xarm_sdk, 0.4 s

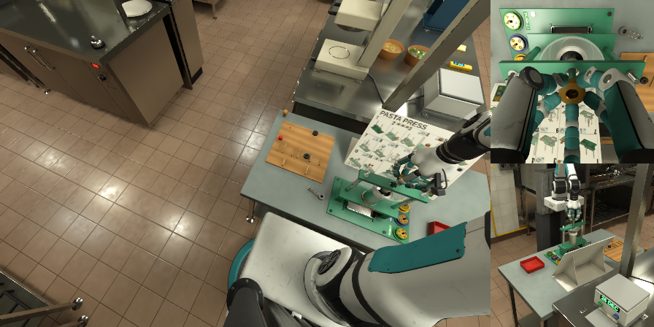R 455 -162 302, -1 1 -100, 80 59 0, 28, tips 0 -22 147, 21 -7 147, 13 18 147, -13 18 147, -22 -6 147. Base. Camera 1 213 890, 43 19 -88, 41 -91 0
arm.set_servo_cartesian([455.1, -162.5, 301.6, -179.9, -0.9, 126.4])
arm.set_gripper_position(151)
arm.move_thumb(0.0, -21.6, 146.8)
arm.move_index(21.0, -6.7, 147.2)
arm.move_middle(12.9, 18.1, 147.1)
arm.move_ring(-13.3, 17.8, 147.1)
arm.move_little(-21.5, -6.4, 146.6)
base.move(0.0, 0.0, 0.0)

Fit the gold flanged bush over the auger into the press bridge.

arm.set_servo_cartesian([455.0, -162.1, 274.0, -179.9, -0.9, 126.4])
arm.set_gripper_position(71)
arm.move_thumb(0.0, -12.6, 142.6)
arm.move_index(8.0, -1.2, 141.0)
arm.move_middle(5.9, 5.2, 140.1)
arm.move_ring(-5.9, 5.9, 140.9)
arm.move_little(-10.2, -1.9, 140.6)
base.move(0.0, -0.1, 0.0)
